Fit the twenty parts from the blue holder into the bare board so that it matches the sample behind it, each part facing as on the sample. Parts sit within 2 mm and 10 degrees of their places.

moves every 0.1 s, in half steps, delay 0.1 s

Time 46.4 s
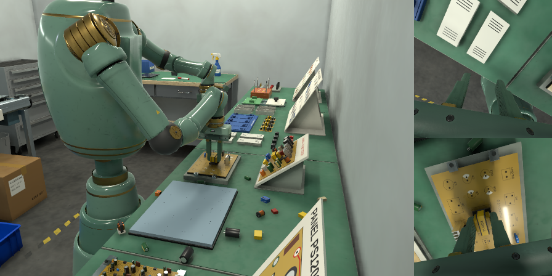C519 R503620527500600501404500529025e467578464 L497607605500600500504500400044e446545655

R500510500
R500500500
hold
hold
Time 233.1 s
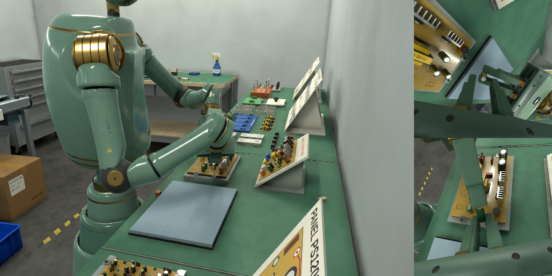C519 R502610502497570571600500504012e437598448 L501604506502571429522431431025e471580609

R498498500500500500497
R498500500500500500505
hold
R500500500 L500500500
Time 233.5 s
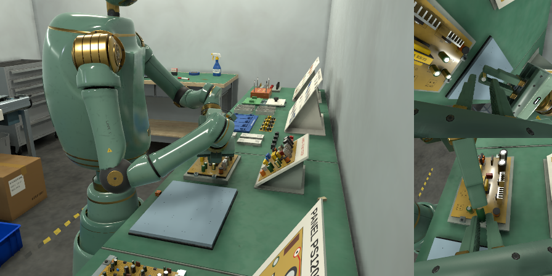C519 R502610502497570571600500504012e437598448 L501604506502571429522431431025e471580610

L500502498
L499502496500498502500
L499502494501496504500
L500504492501496504500
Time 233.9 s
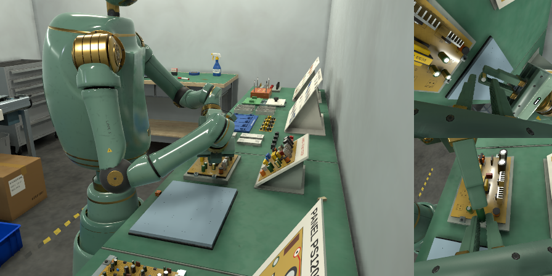C519 R502610502497570571600500504012e437598448 L501605506502571430524431431025e471580609

L500506492
L501506494
L499504494
L499504494
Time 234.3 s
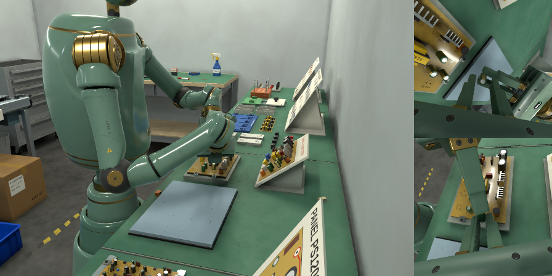C519 R502610502497570571600500504012e437598448 L501606504502571430525432431025e471581607

L499504494
L499504494
hold
L500502500
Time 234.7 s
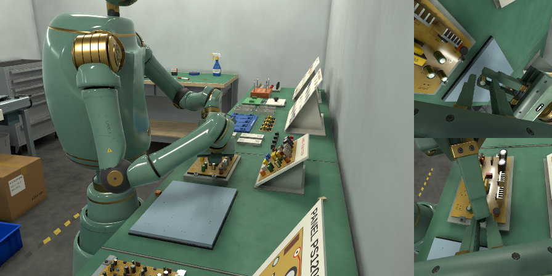C519 R502610502497570571600500504012e437598448 L501607503502571430525432431025e471581606

hold
hold
L500498500500500500483
hold
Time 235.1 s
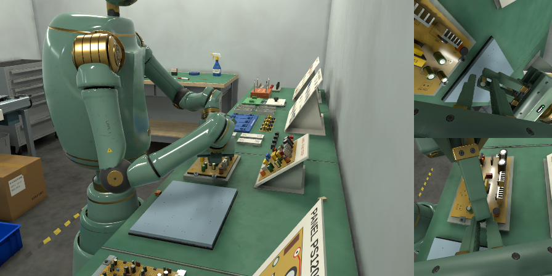C519 R502610502497570571600500504012e437598448 L501607503502571430525432431025e471581606

hold
hold
hold
L498500500500500500496
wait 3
R500498500500500500522
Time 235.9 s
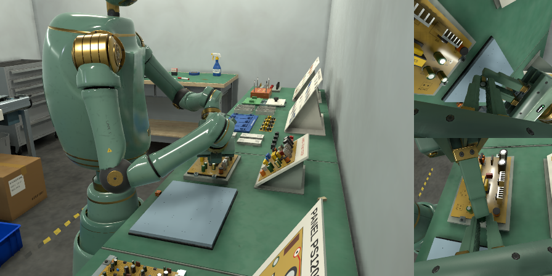C519 R502610502497570571600500504012e437598448 L501607503502571430525432431012e471581606

hold
L500498500
hold
hold
R498494500 L498498502
